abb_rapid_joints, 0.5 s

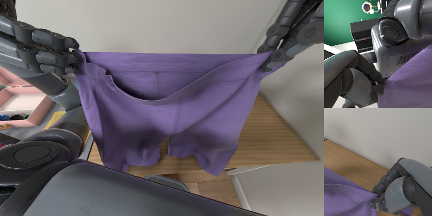R joints 109 102 -41 141 126 -82 68, 334 -108 429, -3 19 -98, 97 23 2, 0, tips 14 37 124, 24 50 125, 6 51 126, -13 47 121. L joints 46 33 47 128 160 -112 -57, 256 208 427, 23 -84 -48, 95 30 -6, 0, tips 18 -46 120, 25 -60 126, 6 -57 125, -13 -51 121. Torso joints 551. Base. Head 14 52. Camera 122 18 519, 60 15 -79, 24 -97 0
T_ROB_R: MoveAbsJ [108.7,102.3,-40.7,141.3,126.4,-81.7,67.7], vmax, fine, tool0;
T_ROB_R: g_MoveTo 0.0;
T_ROB_R: Set_thumb [14.4,37.1,124.3];
T_ROB_R: Set_index [23.7,49.6,124.6];
T_ROB_R: Set_middle [5.6,51.0,125.7];
T_ROB_R: Set_ring [-12.6,47.4,120.8];
T_ROB_L: MoveAbsJ [45.6,33.2,46.9,127.8,160.0,-111.5,-57.2], vmax, fine, tool0;
T_ROB_L: g_MoveTo 0.0;
T_ROB_L: Set_thumb [17.7,-46.3,120.1];
T_ROB_L: Set_index [24.7,-60.3,125.5];
T_ROB_L: Set_middle [5.6,-57.4,124.8];
T_ROB_L: Set_ring [-12.9,-50.8,121.2];
Set_torso [551.2];
Set_base [0.0,0.0,0.0];
Set_head [14.0,52.1];

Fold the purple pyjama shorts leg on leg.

T_ROB_R: MoveAbsJ [99.0,97.0,-43.6,143.8,111.9,-76.4,69.1], vmax, fine, tool0;
T_ROB_R: Set_thumb [19.8,67.2,110.9];
T_ROB_R: Set_index [22.8,33.1,117.5];
T_ROB_R: Set_middle [5.6,41.6,121.0];
T_ROB_R: Set_ring [-12.7,47.3,120.8];
T_ROB_L: MoveAbsJ [31.9,36.9,44.5,126.5,153.4,-110.9,-64.9], vmax, fine, tool0;
T_ROB_L: Set_thumb [21.7,-72.8,104.9];
T_ROB_L: Set_index [22.7,-34.4,113.5];
T_ROB_L: Set_middle [5.6,-44.6,118.6];
T_ROB_L: Set_ring [-13.0,-50.7,121.2];
Set_head [14.1,52.1];
